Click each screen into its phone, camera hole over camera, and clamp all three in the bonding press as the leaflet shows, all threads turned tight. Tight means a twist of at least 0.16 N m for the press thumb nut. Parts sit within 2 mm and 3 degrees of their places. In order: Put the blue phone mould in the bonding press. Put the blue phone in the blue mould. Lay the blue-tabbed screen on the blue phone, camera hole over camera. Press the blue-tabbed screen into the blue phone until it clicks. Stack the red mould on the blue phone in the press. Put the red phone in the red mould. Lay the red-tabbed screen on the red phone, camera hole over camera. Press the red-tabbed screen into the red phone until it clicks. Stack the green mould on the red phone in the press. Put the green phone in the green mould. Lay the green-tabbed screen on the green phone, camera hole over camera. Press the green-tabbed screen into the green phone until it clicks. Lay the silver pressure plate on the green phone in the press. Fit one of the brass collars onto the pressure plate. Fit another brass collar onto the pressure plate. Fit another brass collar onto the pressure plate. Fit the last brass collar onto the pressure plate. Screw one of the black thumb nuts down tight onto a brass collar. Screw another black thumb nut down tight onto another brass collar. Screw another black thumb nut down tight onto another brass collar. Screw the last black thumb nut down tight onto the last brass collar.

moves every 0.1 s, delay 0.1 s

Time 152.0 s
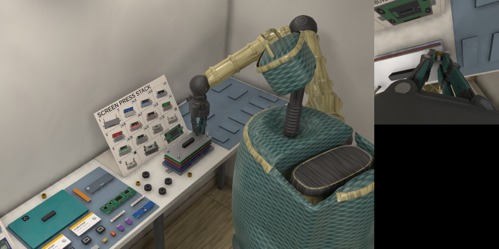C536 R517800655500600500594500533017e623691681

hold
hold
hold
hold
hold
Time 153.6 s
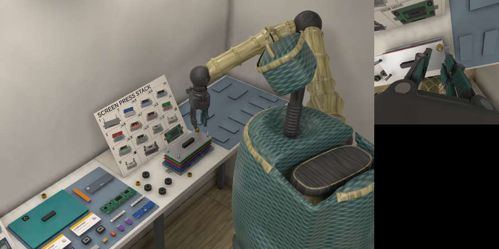C536 R517787652500600500594500534032e626684678

R492503456500494500500
R492511451500493500500
R493514449499493500500
R492515448499493500500
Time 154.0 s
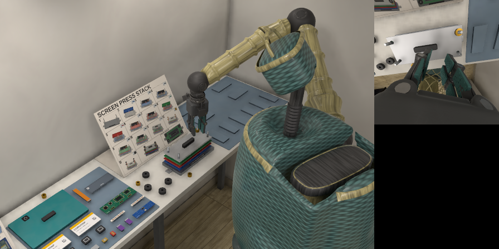C536 R514787635500600501591500542032e617681677

R492516449500493500500
R492519451500493500500
R493522455499494500500e459509494
R495525466499496500500e466514497
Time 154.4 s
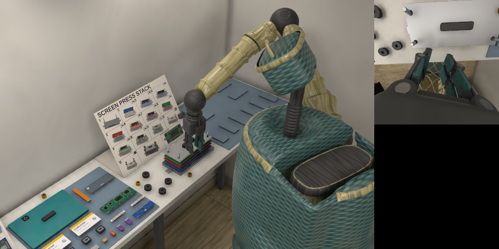C536 R511794613500600501586499552032e598680673

R497529477499497500500
R498530487499498501500
R499528493500499501500
R500519497
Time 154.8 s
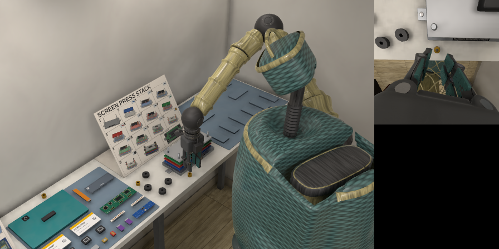C536 R509806602500600500583500556032e585686672

R500510499
hold
hold
hold
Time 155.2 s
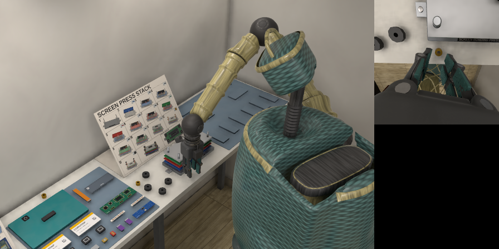C536 R509812601500600500583500556032e582689672

hold
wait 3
R500505500
R500511500
R500514500
